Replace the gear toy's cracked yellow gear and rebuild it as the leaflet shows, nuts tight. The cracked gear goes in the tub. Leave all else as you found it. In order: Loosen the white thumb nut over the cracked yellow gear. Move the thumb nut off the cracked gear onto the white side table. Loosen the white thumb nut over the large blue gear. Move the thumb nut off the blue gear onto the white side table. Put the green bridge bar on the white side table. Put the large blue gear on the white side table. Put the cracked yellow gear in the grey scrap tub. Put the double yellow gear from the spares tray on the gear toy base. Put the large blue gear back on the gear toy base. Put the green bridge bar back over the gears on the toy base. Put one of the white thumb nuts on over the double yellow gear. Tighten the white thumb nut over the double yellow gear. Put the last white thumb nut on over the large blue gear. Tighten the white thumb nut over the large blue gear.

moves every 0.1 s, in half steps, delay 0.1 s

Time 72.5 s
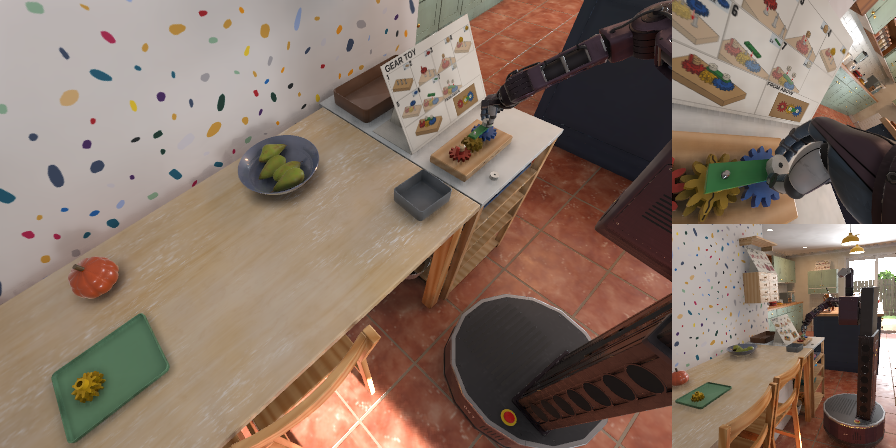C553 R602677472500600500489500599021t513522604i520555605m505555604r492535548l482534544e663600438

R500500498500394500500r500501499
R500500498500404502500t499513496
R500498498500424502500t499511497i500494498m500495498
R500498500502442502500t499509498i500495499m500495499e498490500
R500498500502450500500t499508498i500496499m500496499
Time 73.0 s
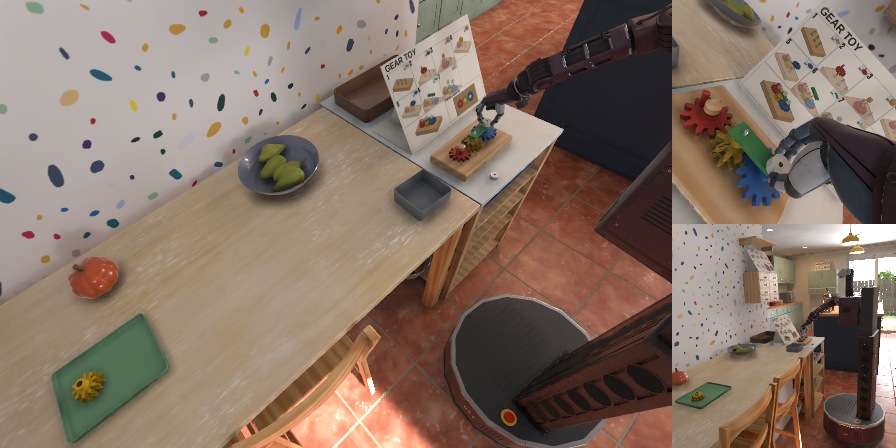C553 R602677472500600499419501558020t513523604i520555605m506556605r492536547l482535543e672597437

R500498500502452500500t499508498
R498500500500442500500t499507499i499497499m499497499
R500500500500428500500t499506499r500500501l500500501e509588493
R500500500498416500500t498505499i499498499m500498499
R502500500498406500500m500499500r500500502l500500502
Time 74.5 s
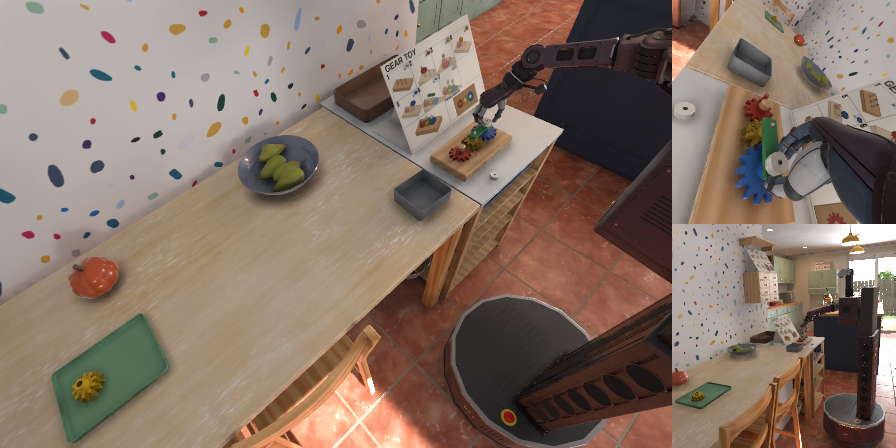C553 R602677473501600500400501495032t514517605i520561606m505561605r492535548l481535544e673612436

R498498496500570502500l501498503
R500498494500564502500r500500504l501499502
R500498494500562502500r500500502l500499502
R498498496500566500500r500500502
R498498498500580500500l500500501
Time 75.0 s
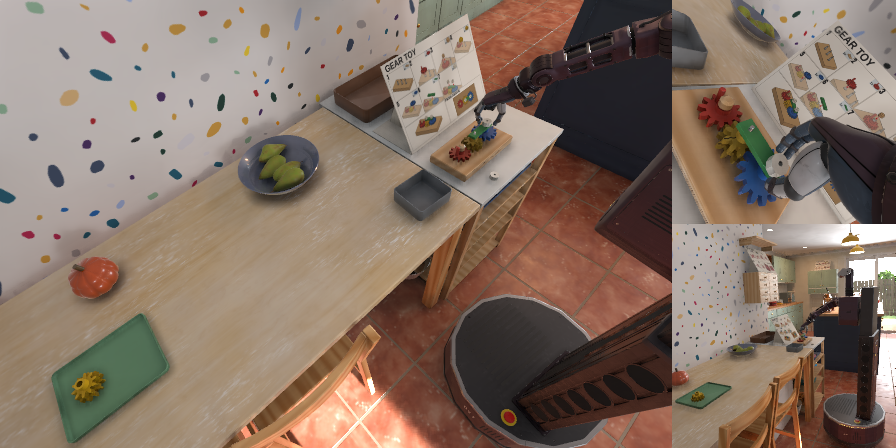C553 R602677472500600500415500552032t513517605i520562606m505561605r492534554l482532548e675601436

R498498500500596500500l500500501e494552498
R498496502502610502500
R500498500502618500500e437528509
R498500498500620500500e405494514
R498500498500620498500e388468509
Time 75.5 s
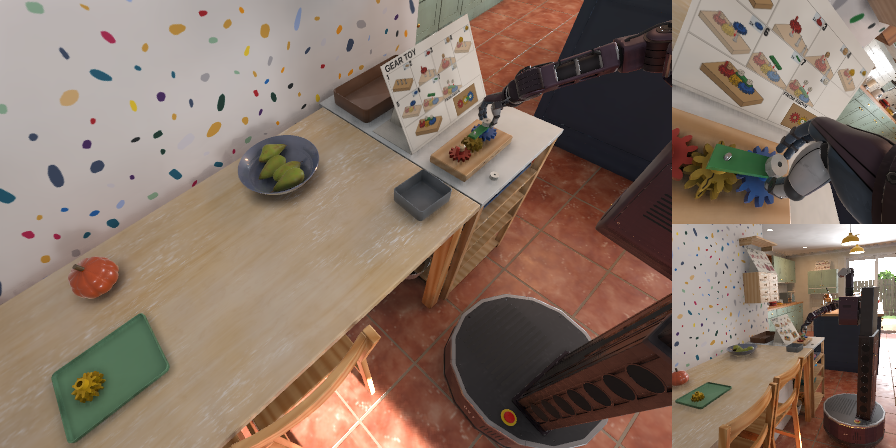C553 R602677472500600500482500598032t513517605i520562606m505561605r492534555l482532550e669609437

R498498498500620498500e370446501
R500498498500616496500t500504500i500495500m500496500
R500494498502582498500t500506500i500494500m500495500e394452483
R500492498502542498500m500495500
Rt500507499i499496499m500497499l500501500e479484494
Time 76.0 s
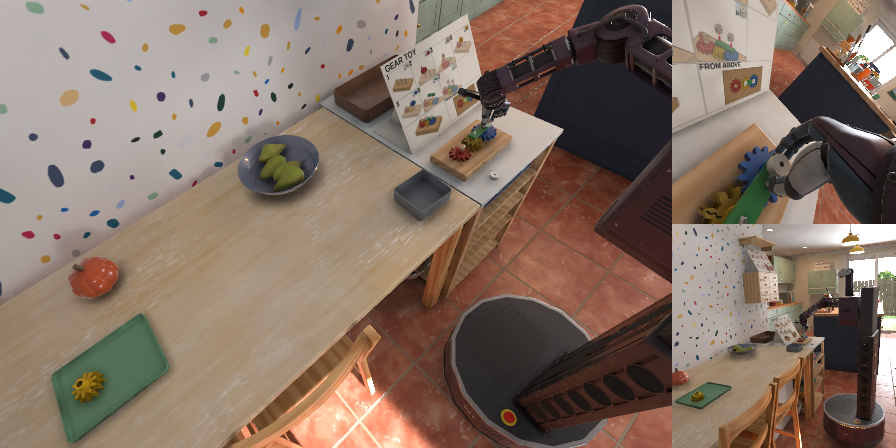C553 R601677472500600500569500572026t513520605i520558606m505559605r492534555l482532550e641599436

R502498498498500500500t501513497i499494498m500494498r500500498l501501498
R500498498500464500500t501512497m500495498e516480503
R500500498500420500500r500500497
R500498496500390500500t500510497l500500498e593492514
R500498496500382500500i500496499r500500498e624524514
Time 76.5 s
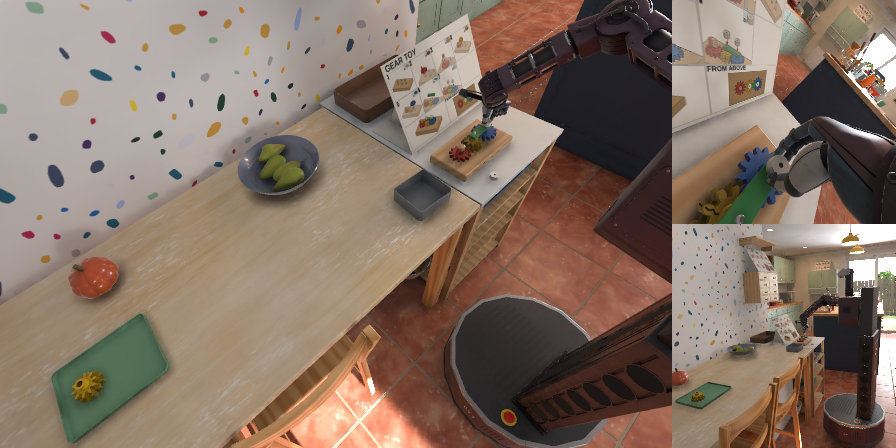C553 R602677472500600500553500585020t513523605i520555605m505556605r492534553l483533548e642594436

R500498498500382500500t499508498m500497499r500500498l500500498e631548507
R500498500500382500500r500500498l500500498
R500498498500384502500r500500498e590520491
R500498498500384502500i499496499r500500498l500501498
R502498498500404502500
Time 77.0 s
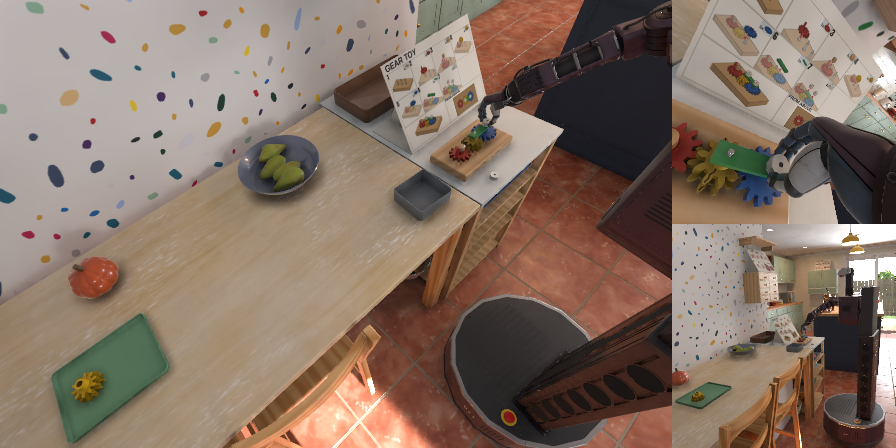C553 R602677472501600499455501590020t513523604i520555605m505556605r492534550l482533545e669600437

R500498498500428502500
R500498500500446502500t499507498r500501499
R500498502502452502500e504508500
R500498502502454502500
R500498500502444500500
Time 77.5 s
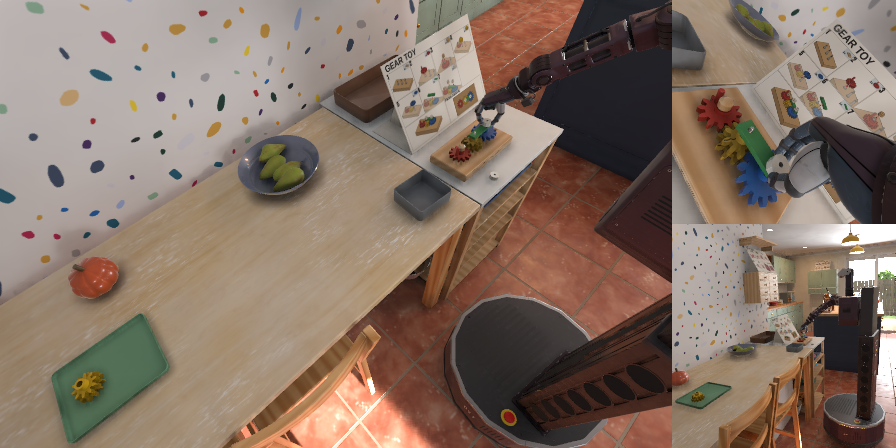C553 R602677472500600500411500546021t513522604i520555605m505556605r492535548l482534544e672597437

R500498500500430500500t499509497r499501499l500501499e512584495
R500498500500422500500t499510497e494586495
R500498500498408500500
R500498500498396500500t498509498m500496499
R498498498498420502500t499503500i500498500m500498500e418518507
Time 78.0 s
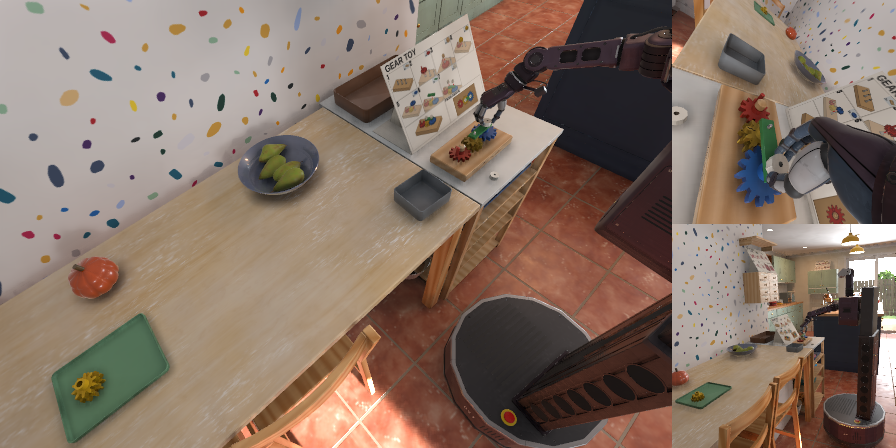C553 R602677472501600500401501486021t514523604i520556605m505556605r491536547l482535543e671614436

R498498498500462502500t500499500i500501500m500501500
R500498498502488500500t500497500i500503500m500503500
Rt499496500i500504500m500504500
R500498498t499497500
Rt499498500i500503500m500502500r500499502l500500501
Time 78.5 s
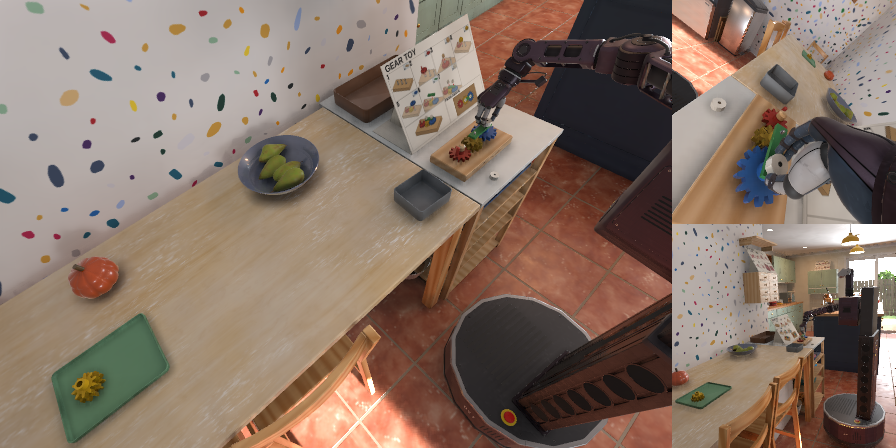C553 R602677472499600500413499451026t514520604i520558605m505558605r491536547l482535543e661616437

Rt499499500m500502500r501498503l501498504
Rt499499500r500499505l500499503
Ri500501500l500498504
R500498498500516500500r500500502l500499503
R500500498500558500500r500500502l501499503
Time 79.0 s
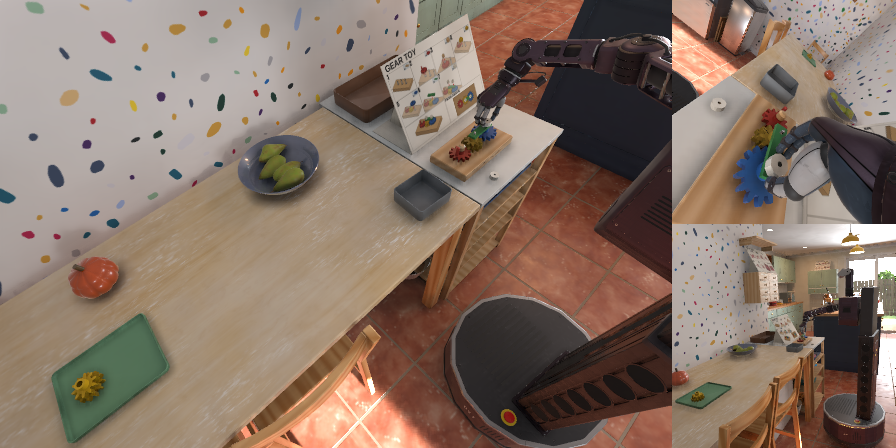C553 R602677473500600500413500451031t513517604i520561605m506561605r491534552l482534546e661616437

R502500498500592498500e588472491
R502496496500594500500r500500502
R498496496500584502500l500500501e542448497
R498498496500576502500
R500498496500570502500r500500501
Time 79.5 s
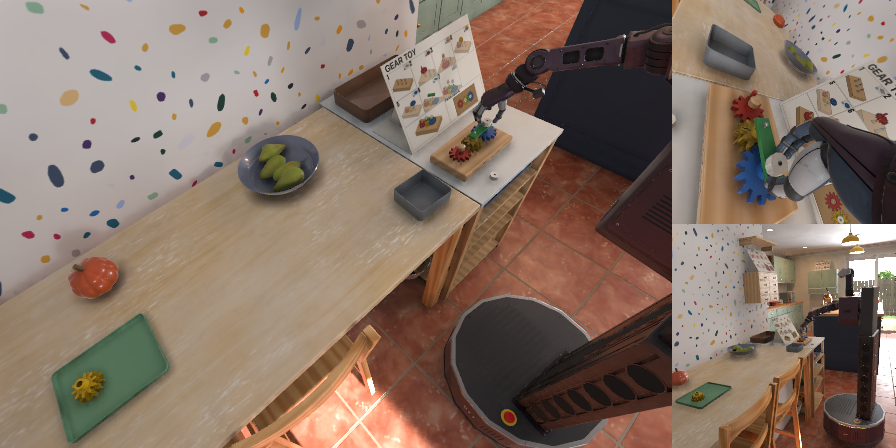C553 R602677473501600500401501513032t513517604i520561605m506561605r492534554l482533549e675609436

R500498494500564502500
R498498494498560502500
R498498496500568500500
R498498500500586500500
R498496502502602502500e486550501
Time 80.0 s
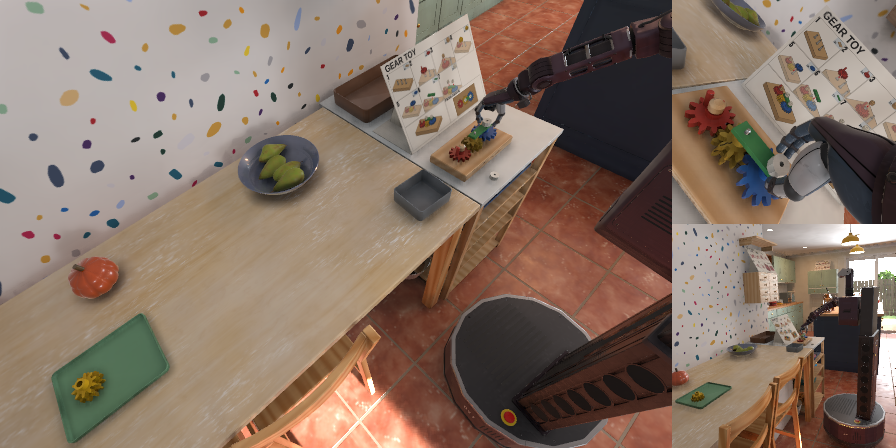C553 R602677472501600499424501565032t513517604i520561605m506561605r492534555l482533550e675601436

R498496500502612502500
R500498498500618500500e429524510
R498500498500618498500e402490510
R498500498500618498500e382464508
R500500496500620498500
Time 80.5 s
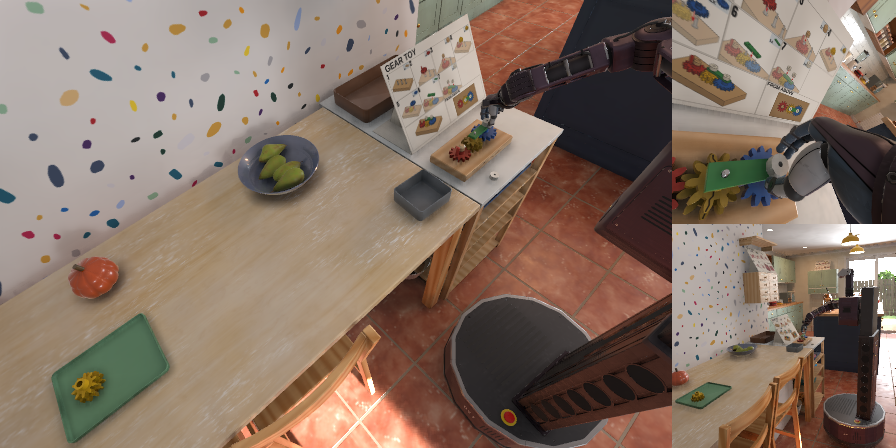C553 R602677472499600499508501600032t513517604i520561605m506561605r492534555l482533550e663607438

R500496498502612496500t499505500i500495500m500495500
R500492500502572498500e408454483
R498492500500530500500i500495500m500495500e453472490
R500496498500508500500t500504500i500498500m500498500e479482494
R500500498500492498500t501514497i499494499m499494498r500500498l500501498e494488497
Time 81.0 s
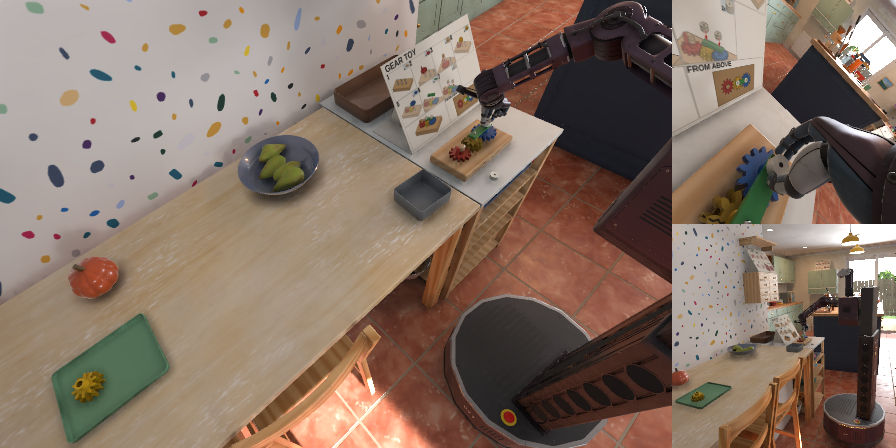C553 R602677472500600500572500569024t512521604i520557605m506557605r492534555l482533550e639597436

R500498498500450498500t502518495i499492498m499493497l501500498e527484506
R502498498500410500500t502515495i499494498r500500497l501500498
R502498496498388500500t501514496i499493498m500493498l501500498e606500515
R500498496498382500500t500512497i499494499m501494499r500500498e630536513
R500498498500380502500t499511497r500500498l500500498e633548503
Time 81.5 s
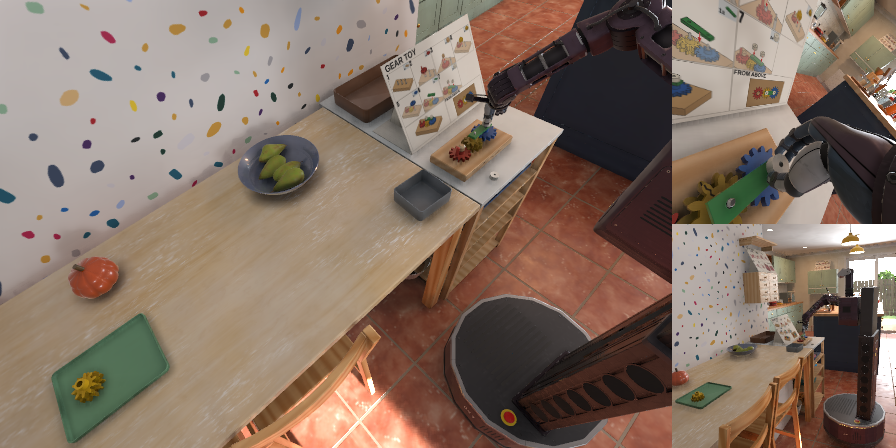C553 R602677472500600500530500595019t514524604i520556605m504556605r492534553l483533547e649594437

R500498500502382502500t499510497i499494498m500495498r500500498l500500498
R500498498502382502500t498508498i499496499m500496499r500500498e587512489
R500498498500388500500t498505499i500498499m500498499r500500498l500501498
R500498498500410502500t498504499r500501499l500501499
R500498498500434502500t498503499i500498499m500498499r500501500l500501500
